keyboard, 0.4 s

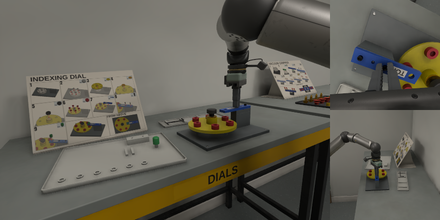R 275 151 717, 0 100 0, -58 0 -81, 9. Camera 260, -1 22 98, 100 6 0

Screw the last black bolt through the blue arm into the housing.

> r1 z15
